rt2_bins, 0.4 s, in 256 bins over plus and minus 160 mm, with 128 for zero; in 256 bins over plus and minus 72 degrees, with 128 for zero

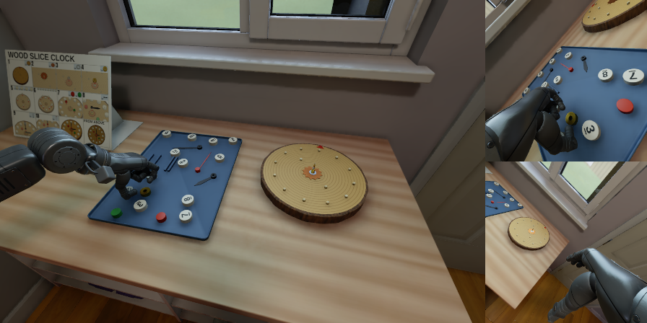R 300 -379 362, 0 0 -100, 100 0 0, 96, tips 15 -12 123, 21 106 124, 4 106 125, -13 107 122, -28 104 102. L 572 298 21, 0 0 -100, -86 51 0, 20, tips 17 -23 107, 17 -71 108, 7 -44 74, -10 -40 66, -21 -39 60. Base. Head 3 29. Camera 187 5 462, 75 5 -66, 5 -100 -1

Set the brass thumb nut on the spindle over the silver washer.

0 128 128 128 128 128 128 0 128 128 128 128 128 128 128 128 128 128 128 128 128 128 128 128 127 127 128 128 128 204 128 128 128 128 128 128 128 128 128 128 128 128 128 128 128 128 128 128 128 128
